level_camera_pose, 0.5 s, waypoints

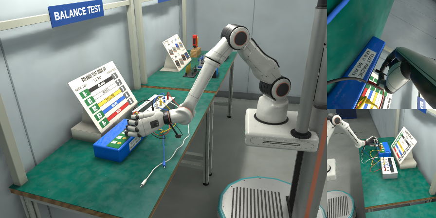R -208 646 1216, -80 21 56, -57 -1 -82, 0, tips 24 54 155, 26 79 157, 9 64 89, -14 62 79, -32 60 72. Base. Camera 756, -2 42 91, 100 5 0
R448661554420521556443499418000t500500500i500500500m500500500r500500500l500500500 B500500500

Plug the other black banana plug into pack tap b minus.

R448664554420521556443500418000t503519490i504482489r499500500
